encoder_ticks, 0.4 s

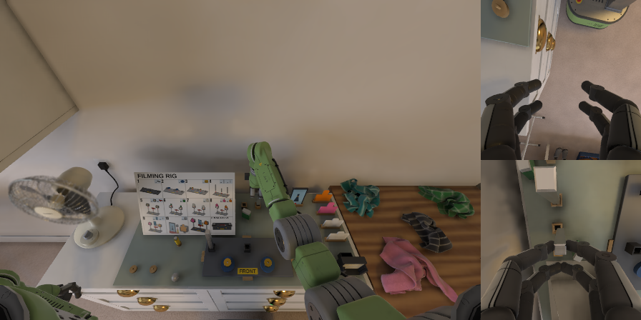R joints -13 26 36 37 137 123 -29, 615 -70 143, 0 0 -100, -100 0 0, 10, tips 18 -13 145, 18 12 146, -18 5 142, -18 -5 142. L joints 72 -5 24 95 117 151 54, 196 550 103, 0 0 -100, -99 -16 0, 59, tips 18 38 146, 18 -37 147, -18 -37 147, -18 37 147. Torso joints 794. Base. Camera 116 2 844, 72 0 -70, 0 -100 0
1896,2342,2461,2471,3612,3444,1716,10,18,-13,145,18,12,146,-18,5,142,-18,-5,142,2869,1996,2319,3124,3382,3769,2668,59,18,38,146,18,-37,147,-18,-37,147,-18,37,147,794,0,0,2048

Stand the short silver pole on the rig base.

1839,2063,2708,2613,3483,3637,1650,0,18,7,135,18,-18,130,-18,-16,130,-18,15,130,2868,1996,2319,3124,3383,3768,2669,58,18,38,146,18,-37,147,-18,-38,147,-18,38,147,794,0,0,2048
